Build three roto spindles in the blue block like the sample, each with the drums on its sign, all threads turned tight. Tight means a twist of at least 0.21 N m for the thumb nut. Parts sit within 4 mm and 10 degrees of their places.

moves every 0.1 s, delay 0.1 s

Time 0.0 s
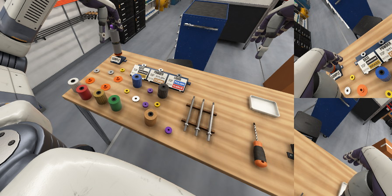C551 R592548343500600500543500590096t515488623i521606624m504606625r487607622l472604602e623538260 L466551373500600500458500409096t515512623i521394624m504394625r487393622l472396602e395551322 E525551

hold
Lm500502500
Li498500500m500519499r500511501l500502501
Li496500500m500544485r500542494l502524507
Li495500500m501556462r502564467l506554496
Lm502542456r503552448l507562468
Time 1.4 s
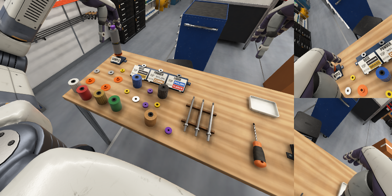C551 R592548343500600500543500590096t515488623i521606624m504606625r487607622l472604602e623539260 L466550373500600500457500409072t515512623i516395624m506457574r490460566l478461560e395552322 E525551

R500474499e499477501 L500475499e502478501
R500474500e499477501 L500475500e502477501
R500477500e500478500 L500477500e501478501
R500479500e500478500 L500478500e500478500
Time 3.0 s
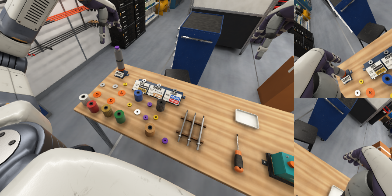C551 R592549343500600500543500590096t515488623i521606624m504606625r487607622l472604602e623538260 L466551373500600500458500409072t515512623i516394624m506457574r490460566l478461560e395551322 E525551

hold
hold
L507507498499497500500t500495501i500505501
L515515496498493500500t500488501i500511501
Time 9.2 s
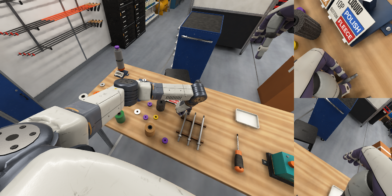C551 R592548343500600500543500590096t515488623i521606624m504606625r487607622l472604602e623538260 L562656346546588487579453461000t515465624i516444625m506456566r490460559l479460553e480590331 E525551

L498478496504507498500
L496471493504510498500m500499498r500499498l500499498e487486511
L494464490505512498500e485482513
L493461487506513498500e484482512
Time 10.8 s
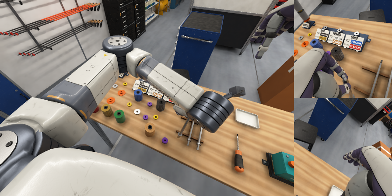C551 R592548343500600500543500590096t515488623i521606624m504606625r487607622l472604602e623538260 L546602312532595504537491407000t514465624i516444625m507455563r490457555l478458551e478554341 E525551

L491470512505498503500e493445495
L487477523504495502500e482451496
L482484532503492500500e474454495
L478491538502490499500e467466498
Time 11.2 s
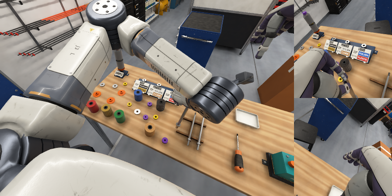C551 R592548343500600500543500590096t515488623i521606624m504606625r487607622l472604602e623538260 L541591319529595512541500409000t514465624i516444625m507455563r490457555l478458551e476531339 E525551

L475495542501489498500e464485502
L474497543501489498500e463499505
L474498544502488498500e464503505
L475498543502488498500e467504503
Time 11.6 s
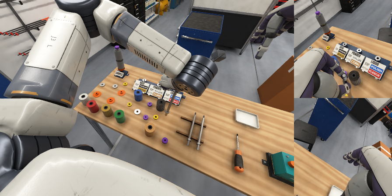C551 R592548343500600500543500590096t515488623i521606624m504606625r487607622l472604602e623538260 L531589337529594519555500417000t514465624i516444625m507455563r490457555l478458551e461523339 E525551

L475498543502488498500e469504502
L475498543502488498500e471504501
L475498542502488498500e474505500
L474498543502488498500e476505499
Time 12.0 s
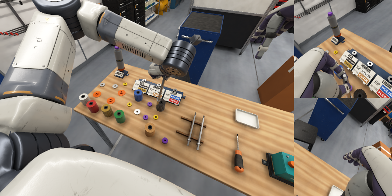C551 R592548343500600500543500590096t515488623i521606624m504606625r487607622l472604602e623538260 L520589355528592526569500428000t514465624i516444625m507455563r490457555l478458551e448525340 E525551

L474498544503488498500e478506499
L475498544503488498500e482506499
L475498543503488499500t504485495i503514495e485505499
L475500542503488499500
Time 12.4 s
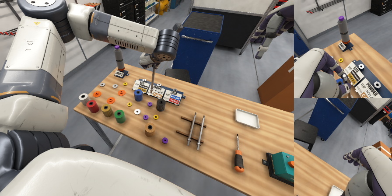C551 R592548343500600500543500590096t515488623i521606624m504606625r487607622l472604602e623538259 L510588372526591533579500439000t514465624i516444625m507455563r490457555l478458551e438527339 E525551

L476503542503488499500
L477507541503488499500
L479511539502489499500
L483515536502490499500
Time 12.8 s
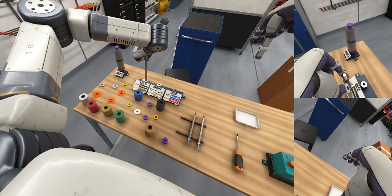C551 R592548343500600500543500590096t515488623i521606624m504606625r487607622l472604602e623538260 L498590393520589541590500456000t516464624i518444626m507455563r490457555l478458551e435531340 E525551

L488516532502492499500
L494515528502494499500
L499512522502496500500
L501508516
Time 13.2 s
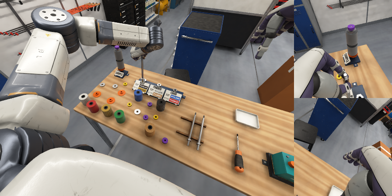C551 R592548343500600500543500590096t515488623i521606624m504606625r487607622l472604602e623538259 L494597406516588545594500466000t516464624i518444626m507455563r490457555l478458551e437537341 E525551

L502505510
L502502505
L501500502
hold
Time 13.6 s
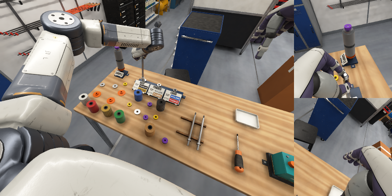C551 R592548343500600500543500590096t515488623i521606624m504606625r487607622l472604602e623538259 L495599410516588546594501467000t516464624i518444626m507455563r490457555l478458551e440539342 E525551

hold
hold
L501499501
L502500503
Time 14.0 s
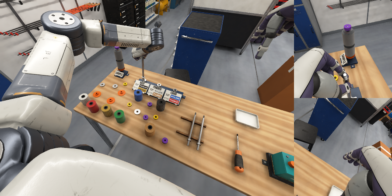C551 R592548343500600500543500590096t515488623i521606624m504606625r487607622l472604602e623538260 L495599411516588546594501467000t516464624i518444626m507455563r490457555l478458551e440539342 E525551

L503501506
L504502508
L504502509
L503503508
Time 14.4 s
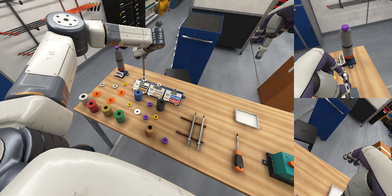C551 R592548343500600500543500590096t515488623i521606624m504606625r487607622l472604602e623538260 L496600413516588546594501467000t516464624i518444626m507455563r490457555l478458551e443540343 E525551

L502502505t504486496i501515494
L501500503
L501499501
hold
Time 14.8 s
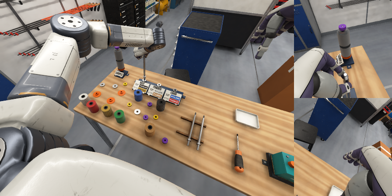C551 R592548343500600500543500590096t515488623i521606624m504606625r487607622l472604602e623538260 L497601416515588546594501467000t517464624i517444625m507455563r490457555l478458551e445541343 E525551

hold
hold
L498499500e498497499
L497499500e498496499
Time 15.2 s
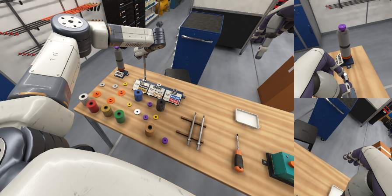C551 R592548343500600500543500590096t515488623i521606624m504606625r487607622l472604602e623538260 L497601416516588546594501467000t517464624i516444625m507455563r490457555l478458551e445541343 E525551

L496499500
L496500500t501486495
L496500500
L497500500
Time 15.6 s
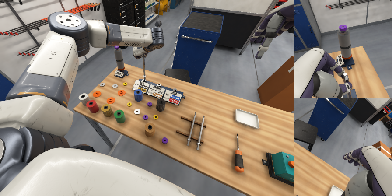C551 R592548343500600500543500590096t515488623i521606624m504606625r487607622l472604602e623538260 L495601416516588546594501467000t517464624i516444625m507455563r490457555l478458551e444540343 E525551

hold
hold
hold
hold
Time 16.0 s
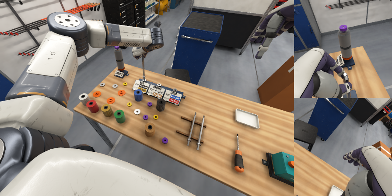C551 R592548343500600500543500590096t515488623i521606624m504606625r487607622l472604602e623538260 L495601416516588546594501467000t517464624i516444625m507455563r490457555l478458551e443540343 E525551

L501499500
L502500501
L503500501
L502501501
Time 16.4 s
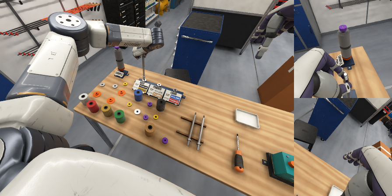C551 R592548343500600500543500590096t515488623i521606624m504606625r487607622l472604602e623538260 L495601416516588546594501467000t517464624i516444625m507455563r490457555l478458551e444540343 E525551

L502502500
L501503500
L500503500
L499503500
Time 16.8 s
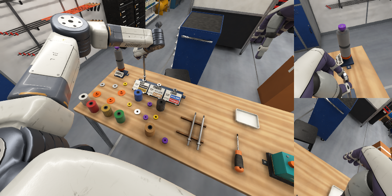C551 R592548343500600500543500590096t515488623i521606624m504606625r487607622l472604602e623538260 L496602417516588546594501467000t517464624i516444625m507455563r490457555l478458551e445541343 E525551

L499504500t500486495
hold
hold
L500502501
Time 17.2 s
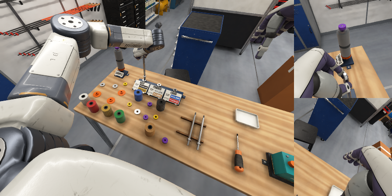C551 R592548343500600500543500590096t515488623i521606624m504606625r487607622l472604602e623538260 L496602417516587546594501467000t517464624i516444625m507455563r490457555l478458551e445541344 E525551

L500501501
L500499500
L500497500
L500496500
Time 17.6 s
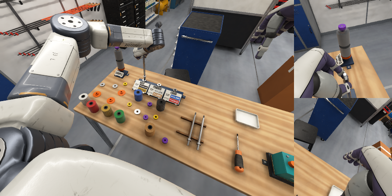C551 R592548343500600500543500590096t515488623i521606624m504606625r487607622l472604602e623538260 L496601416516588546594501467000t516464624i516444625m507455563r490457555l478458551e445541343 E525551

L500495500
hold
hold
hold
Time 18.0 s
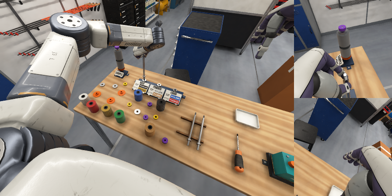C551 R592548343500600500543500590096t515488623i521606624m504606625r487607622l472604602e623538260 L496600416516588546594501467000t515464624i516444625m507455563r490457555l478458551e445540343 E525551

L500502500
L500505500
L500506499
L500505499
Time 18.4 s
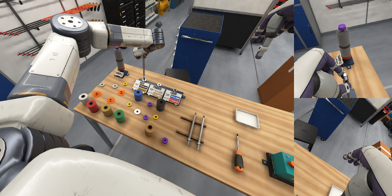C551 R592548343500600500543500590096t515488623i521606624m504606625r487607622l472604602e623538260 L496602416516588546594501467000t515464624i516444625m507455563r490457555l478458551e445541343 E525551

hold
hold
hold
L500501498
L500503496
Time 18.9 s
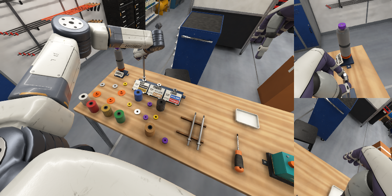C551 R592548343500600500543500590096t515488623i521606624m504606625r487607622l472604602e623538260 L496603416516588546594501467000t515464624i516444625m507455563r490457555l478458551e445542343 E525551

L500507496
L501510497
L501511498e502501500
L500509499
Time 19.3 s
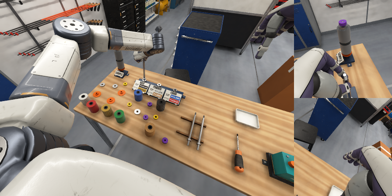C551 R592548343500600500543500590096t515488623i521606624m504606625r487607622l472604602e623538260 L496606415516588546594501467000t515464624i516444625m507455563r490457555l478458551e445543344 E525551

L500506499
L500504499
hold
L500500500
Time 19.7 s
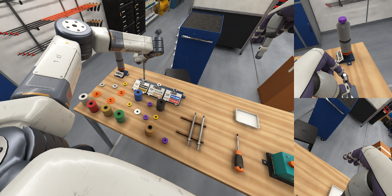C551 R592548343500600500543500590096t515488623i521606624m504606625r487607622l472604602e623538260 L496609415516588546594501467000t515464624i516444625m507455563r490457555l478458551e445544344 E525551

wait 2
Lt501493498i501508498
Lt500501500i500501500
Lt500502500i500498500
Lt500504500i500496500
Lt500506500i499493499m500500502r500501502l500501501
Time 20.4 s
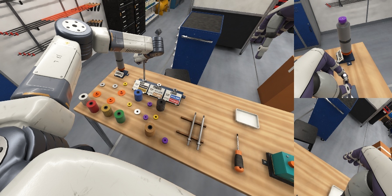C551 R592548343500600500543500590096t515488623i521606624m504606625r487607622l472604602e623538260 L496609415516588546594501467003t515466624i516442626m507455563r490457555l478458551e445544344 E525551

Li499493499m500502506r501504504l501502505
Lt500503500i499496500m500501504r500501505l500501504
Lm500501507r500501503l501502504
Lr500499505l501501504
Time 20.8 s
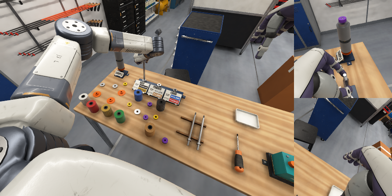C551 R592548343500600500543500590096t515488623i521606624m504606625r487607622l472604602e623538260 L496609415516588546594501467011t515471624i515435625m507456567r490459560l478460555e445544344 E525551

L500499499m500500505l501501504
L499495497
L497489493m500500502r500500502
L499487487499500499500l500500501
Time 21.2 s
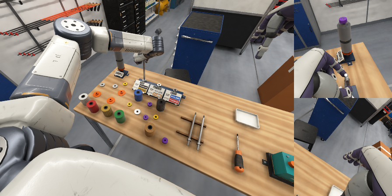C551 R592548343500600500543500590096t515488623i521606624m504606625r487607622l472604602e623538260 L496608414516588546594501467011t515472624i515435626m507456573r490459564l479461559e445543344 E525551

L504489481498500498500
L513497476497501498500r500501501
L524507472494501497500
L534517468492502496500e516504502
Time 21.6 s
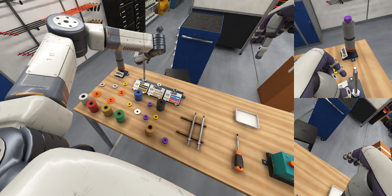C551 R592548343500600500543500590096t515488623i521606624m504606625r487607622l472604602e623538260 L499605405518589543594497466011t515472624i515435626m507457574r490459565l479461559e442541343 E525551

L537521467492502496500e519506502
L538522465491502495500e521508502
L537522465491502495500
L537522466491503495500
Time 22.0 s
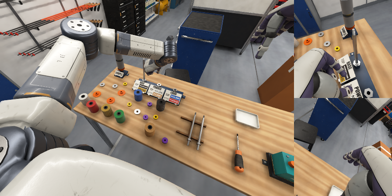C551 R592548343500600500543500590096t515488623i521606624m504606625r487607622l472604602e623538260 L513612392524591532593488465011t515472624i515435626m507457574r490460566l479461559e450544344 E525551

L538522466491503495500
L537521466491503496500e525512499
L537522466491503496500e525511498
L537521466492503495500
